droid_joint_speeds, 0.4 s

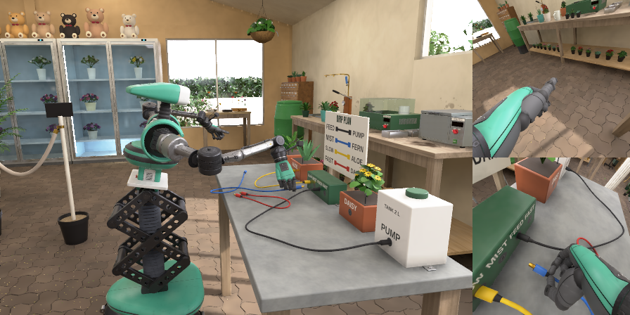R joints 82 56 -64 84 52 -98 125, 613 -400 876, 29 22 -93, -11 -96 -26, 0, tips 16 36 108, 19 51 109, 6 45 62, -10 44 55, -22 42 51. L joints 61 119 -50 131 70 -55 95, 437 456 968, 31 -21 -93, -56 -83 0, 0, tips 65 -96 80, 22 -56 84, 5 -57 88, -12 -53 84, -29 -50 73. Torso joints 183. Base. Camera 91 -1709 1324, 20 96 -21, 98 -21 -2

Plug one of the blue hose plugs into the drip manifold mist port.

[0.07, -0.20, 0.00, -0.32, -0.07, 0.11, -0.18, 0.99, 0.000, 0.000, 0.000, 0.000, 0.000, 0.000, 0.000, 0.000, 0.000, 0.000, 0.000, 0.000, 0.000, 0.000, 0.000, 0.00, 0.00, 0.00, 0.00, 0.00, 0.00, 0.00, 1.00, 0.000, 0.000, 0.000, 0.000, 0.000, 0.000, 0.000, 0.000, 0.000, 0.000, 0.000, 0.000, 0.000, 0.000, 0.000, 0.000, 0.000, 0.000, 0.000]
